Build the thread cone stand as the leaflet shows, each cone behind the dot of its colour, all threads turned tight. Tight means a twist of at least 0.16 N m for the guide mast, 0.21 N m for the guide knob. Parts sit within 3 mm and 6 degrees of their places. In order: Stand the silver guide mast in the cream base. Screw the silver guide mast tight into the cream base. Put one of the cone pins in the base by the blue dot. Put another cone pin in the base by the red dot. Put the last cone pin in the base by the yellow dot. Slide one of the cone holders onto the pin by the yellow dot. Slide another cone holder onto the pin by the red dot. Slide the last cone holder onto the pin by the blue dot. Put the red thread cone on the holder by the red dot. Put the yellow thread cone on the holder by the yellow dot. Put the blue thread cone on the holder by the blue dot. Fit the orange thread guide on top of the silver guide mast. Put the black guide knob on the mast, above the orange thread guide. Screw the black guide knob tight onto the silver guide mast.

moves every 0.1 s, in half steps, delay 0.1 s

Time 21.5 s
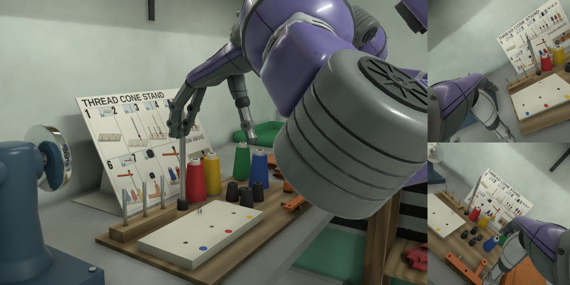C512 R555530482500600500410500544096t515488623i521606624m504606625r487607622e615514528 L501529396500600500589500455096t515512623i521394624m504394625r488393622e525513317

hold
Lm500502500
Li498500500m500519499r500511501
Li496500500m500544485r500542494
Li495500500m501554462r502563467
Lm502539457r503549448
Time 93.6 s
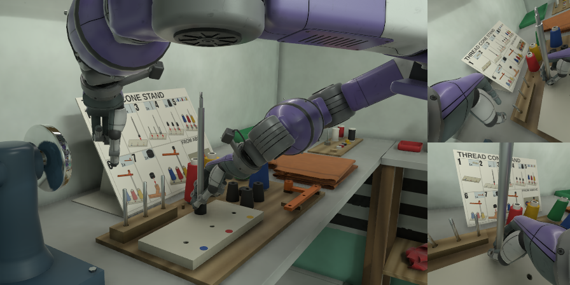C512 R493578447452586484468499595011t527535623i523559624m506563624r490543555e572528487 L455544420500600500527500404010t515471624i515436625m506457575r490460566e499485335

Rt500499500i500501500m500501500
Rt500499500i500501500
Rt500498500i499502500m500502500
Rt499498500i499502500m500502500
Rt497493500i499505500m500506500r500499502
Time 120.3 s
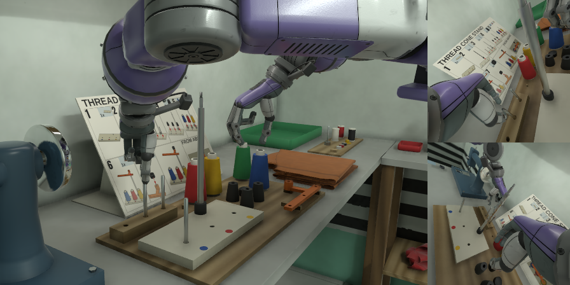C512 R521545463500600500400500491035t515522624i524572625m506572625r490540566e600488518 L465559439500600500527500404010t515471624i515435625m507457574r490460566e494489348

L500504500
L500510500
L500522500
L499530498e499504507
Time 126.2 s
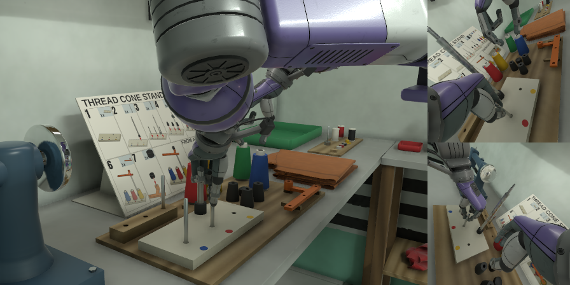C512 R521545463500600500400500491035t515522624i523572625m506572625r490540566e600488518 L499567430500600502526502404000t515464624i516445626m507455567r490459559e498492336

Lt502494498
hold
hold
R494500514 Lt500497499i500503499
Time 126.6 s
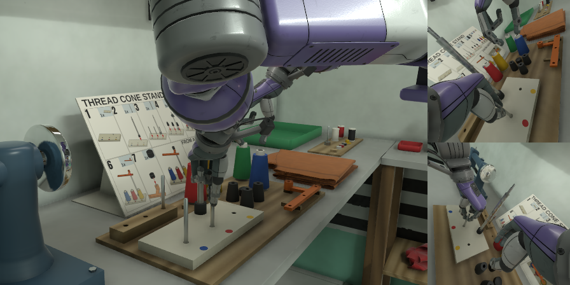C512 R521545463500600500400500491035t515522624i523572625m506572625r490540566e600488518 L500567430500600502526502404000t516464624i516445626m507455567r490459559e498492336

R484500532 Lt499500500i500500501
R473500558 Lt500501500i500499500
R467500569e516494506 Lt500502500i500499499
R471500563 L500488500t500502500i500498499
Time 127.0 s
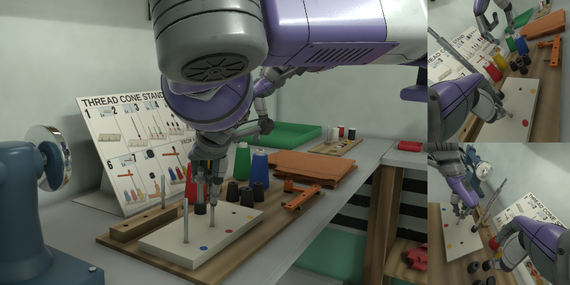C512 R517545473500600500400500491035t515522624i524572625m506572625r490540566e603488518 L500567430500600502526502404001t515466624i516446626m507455567r490459559e498492336

R479500544500500500500 L498474501t500502500i499492501
R490500520 L485456501t500506500i498484500m500501503r500501503
L470450503m500501505r500501505
L443454516t500502500i500495498m500500505r500501505
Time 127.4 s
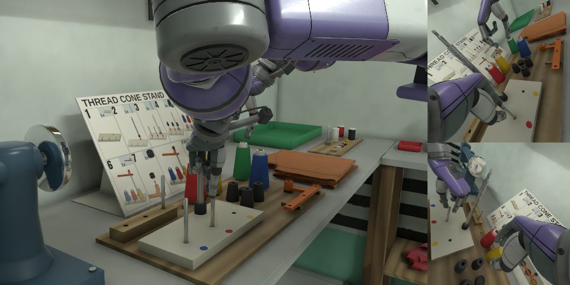C512 R514545479500600500400500491035t515522624i523572625m506572625r490540566e603488519 L497560430500600502526502404011t515472624i515434627m507456570r490460562e498489334

L424466531498500501500t500499500i500501499m500501503r500500504e489470532
L418476555m499500502e481474561
L422484573498500501500m499500502e478480582
L435498576497500499500r500500501
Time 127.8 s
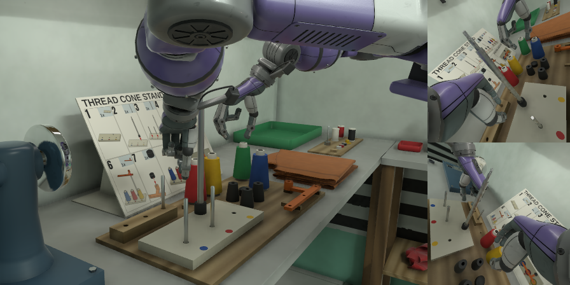C512 R514545479500600500400500491035t515522624i523572625m506572625r490540566e603488519 L481554440500600501526501404010t515471624i515435626m506457573r490460565e495484345

L447512564m500500501
L464524540498500501500
L477524522
L490516507
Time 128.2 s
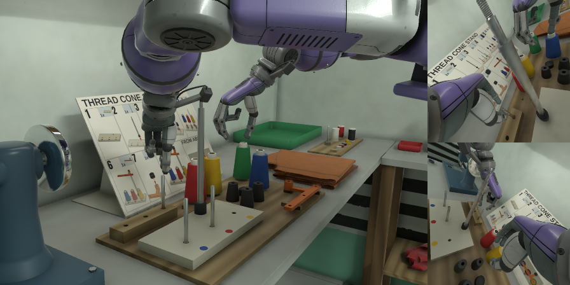C512 R514545479500600500400500491035t515522624i523572625m506572625r490540566e603488519 L473558450501600500526500403010t515471625i515435626m506457574r490460566e493486357

hold
hold
hold
L500500500
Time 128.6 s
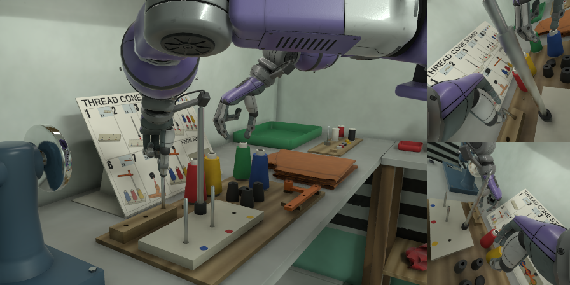C512 R514545479500600500400500491035t515522624i523572625m506572625r490540566e603488519 L473559450500600500526500403010t515471625i515435626m506457574r490460566e493486357

hold
hold
hold
L500504500
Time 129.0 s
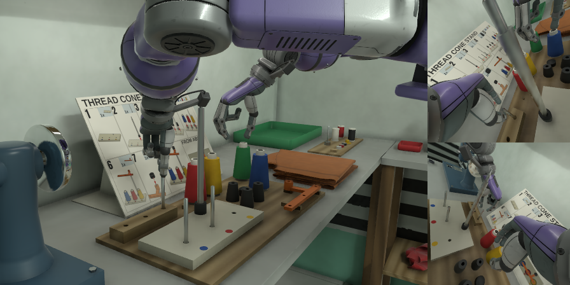C512 R514545479500600500400500491035t515522624i524572625m506572625r490540566e603488519 L472559450500600500526500403010t515471625i515435626m506457574r490460566e493486357

L500510500
L500522500
L500532500
L500538500
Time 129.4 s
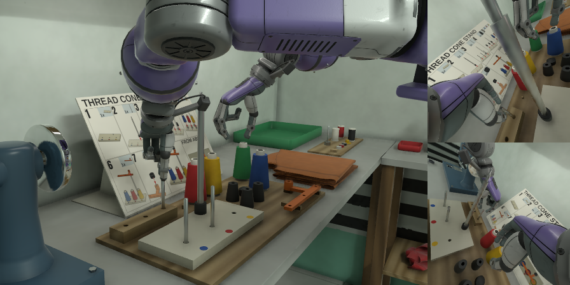C512 R514545479500600500400500491035t515522624i523572625m506572625r490540566e603488519 L472563450500600500526500404010t515471625i515435626m506457574r490460566e493488358

L500538500
L500528500
L500516500
L500506500
